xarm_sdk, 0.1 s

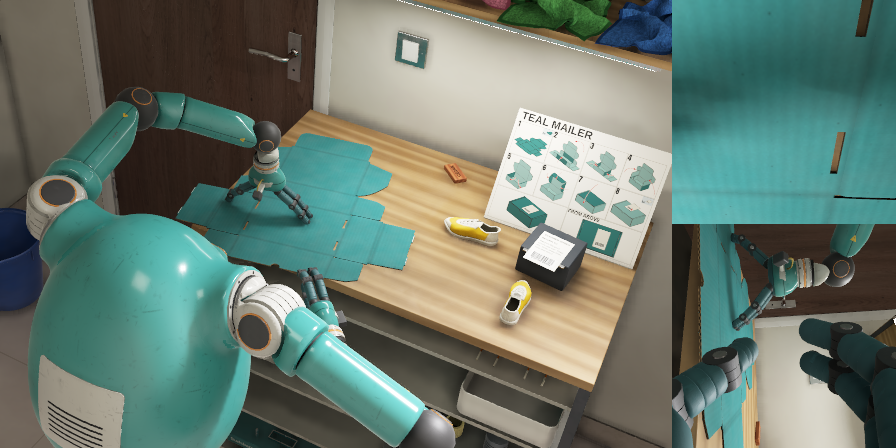R 311 -156 972, 70 71 7, -6 -4 100, 26, tips 0 -25 146, 12 17 147, -12 18 147. L 565 87 877, 8 0 -100, -17 98 -1, 126, tips 0 102 125, 12 -102 128, -12 -101 129. Base. Camera -890 -768 2261, 70 32 -64, 46 -89 6
right.set_servo_cartesian([311.1, -155.6, 972.3, 86.0, 0.6, 135.7])
right.set_gripper_position(173)
right.move_thumb(0.0, -25.2, 146.1)
right.move_index(11.5, 17.5, 147.0)
right.move_middle(-11.5, 17.5, 147.0)
left.set_servo_cartesian([564.7, 86.9, 877.2, -179.3, 4.4, -170.0])
left.set_gripper_position(850)
left.move_thumb(0.0, 102.4, 125.2)
left.move_index(11.5, -102.4, 128.4)
left.move_middle(-11.5, -101.1, 129.4)
base.move(0.0, 0.0, 0.0)

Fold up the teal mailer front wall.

right.set_servo_cartesian([311.9, -155.7, 972.2, 86.0, 0.6, 135.7])
right.set_gripper_position(101)
right.move_thumb(0.0, -19.2, 146.1)
right.move_index(11.5, 11.5, 147.0)
right.move_middle(-11.5, 11.5, 147.0)
left.set_servo_cartesian([550.5, 83.0, 866.2, -180.9, 3.6, -176.6])
left.move_thumb(0.0, 100.7, 126.1)
left.move_index(11.5, -97.5, 131.5)
left.move_middle(-11.5, -101.6, 128.3)
